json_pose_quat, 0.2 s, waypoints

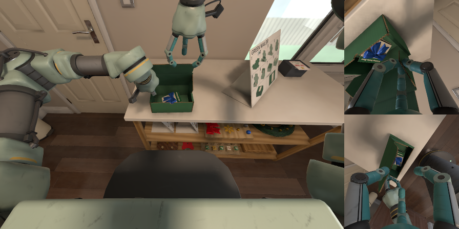R 491 -43 297, 21 1 -98, -98 4 -21, 62, tips 0 -39 147, 34 19 147, -34 20 147. L 533 97 141, 60 -1 -80, 4 100 2, 0, tips 0 10 146, 5 -4 145, -6 -3 146. Base. Head 0 52. Camera 101 0 487, 62 0 -79, 0 -100 0
{"right": {"position": [0.491, -0.043, 0.297], "rotation": [0.079, -0.690, 0.716, -0.068], "gripper": 0.062, "thumb": [0.000, -0.039, 0.147], "index": [0.034, 0.019, 0.147], "middle": [-0.034, 0.020, 0.147]}, "left": {"position": [0.533, 0.097, 0.141], "rotation": [0.317, 0.020, 0.948, 0.004], "gripper": 0.000, "thumb": [0.000, 0.010, 0.146], "index": [0.005, -0.004, 0.145], "middle": [-0.006, -0.003, 0.146]}, "base": [0.000, 0.000, 0.000], "head": [-0.001, 0.901]}

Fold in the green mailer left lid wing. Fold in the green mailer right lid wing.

{"right": {"position": [0.557, -0.010, 0.303], "rotation": [0.084, -0.681, 0.724, -0.071], "gripper": 0.063, "index": [0.034, 0.020, 0.147], "middle": [-0.034, 0.020, 0.146]}, "left": {"position": [0.533, 0.097, 0.140], "rotation": [0.316, 0.020, 0.948, 0.003], "gripper": 0.020, "thumb": [0.000, -0.011, 0.134], "index": [-0.019, 0.011, 0.126], "middle": [0.018, 0.011, 0.126]}, "base": [0.000, 0.001, 0.000], "head": [0.010, 0.897]}
